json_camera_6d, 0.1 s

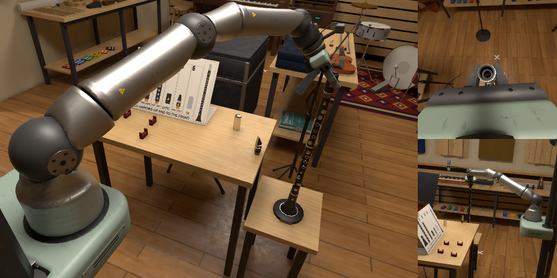R 398 -177 894, 62 72 29, -26 55 -79, 31. Base. Camera 1467, 6 -81 -58
{"arm": {"position": [0.398, -0.177, 0.894], "rotation": [0.737, -0.418, -0.531, -0.262, 0.548, -0.794], "gripper": 0.031}, "base": [0.000, 0.000, 0.000]}

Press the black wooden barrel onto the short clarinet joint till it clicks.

{"arm": {"position": [0.398, -0.168, 0.900], "rotation": [0.737, -0.418, -0.531, -0.261, 0.548, -0.795], "gripper": 0.021}, "base": [0.000, 0.000, 0.000]}
